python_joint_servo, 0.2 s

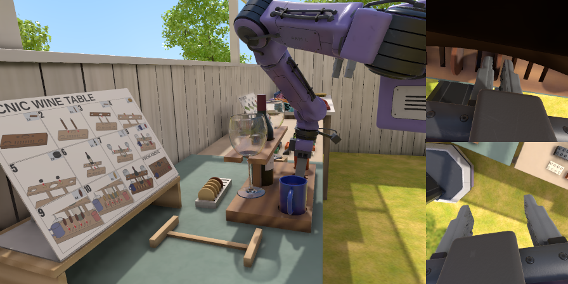R joints 153 74 46 117 -31 -106 12, 430 -297 1125, 10 18 -98, 87 -50 -1, 70. L joints 110 12 45 116 -80 -58 144, 379 56 823, 11 6 -99, 48 -88 0, 14. Torso joints 771. Base. Camera -105 809 1153, 75 -62 -24, -64 -76 -5
right.servo_j([2.670, 1.288, 0.799, 2.044, -0.532, -1.851, 0.218])
right.gripper.move(0.070)
left.servo_j([1.913, 0.206, 0.784, 2.016, -1.391, -1.013, 2.518])
left.gripper.move(0.014)
torso.move(0.771)
base.move(0.000, 0.000, 0.000)

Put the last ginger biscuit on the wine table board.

left.servo_j([1.920, 0.206, 0.786, 2.021, -1.387, -1.016, 2.521])
